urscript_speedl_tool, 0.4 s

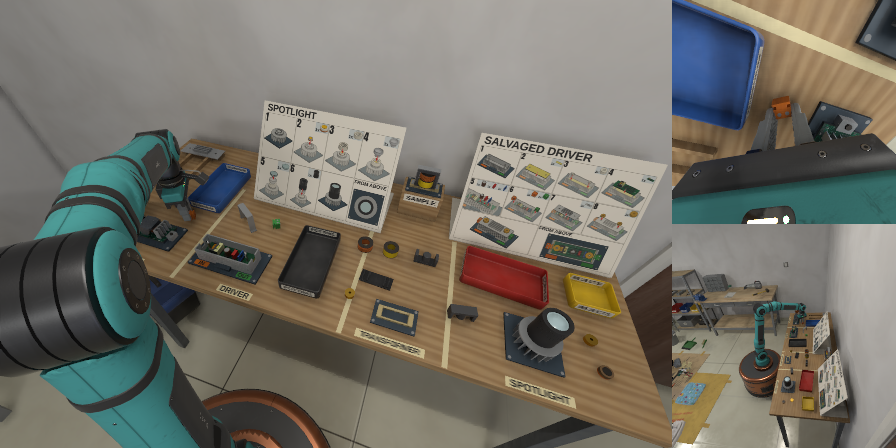R -427 653 650, 0 100 0, 23 0 -97, 21. Base. Camera 674, 2 73 69, 100 -2 0

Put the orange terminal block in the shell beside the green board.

speedl(in_tool([0.042, 0.124, -0.152, 0.00, 0.00, 0.50]), a=5)
rq_move(255)
set_base([0.000, 0.000, 0.000])
